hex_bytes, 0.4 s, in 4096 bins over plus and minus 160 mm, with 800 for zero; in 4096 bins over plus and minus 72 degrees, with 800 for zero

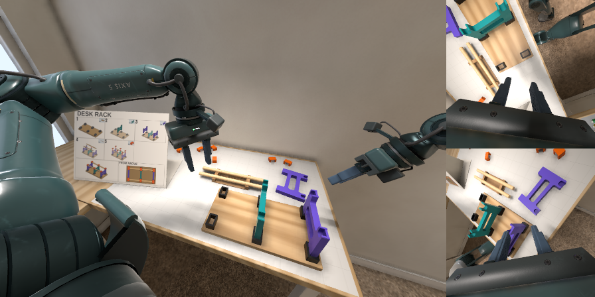R 323 295 306, -48 83 27, 83 34 44, 44. L -63 244 315, 8 100 -2, -85 6 -52, 39. Base. Head 33 32. Camera 463, 0 53 85, 100 0 0

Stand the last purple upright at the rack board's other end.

8A99CFC3686E9194A299675790E7A07C07C385CA4F800800800800800
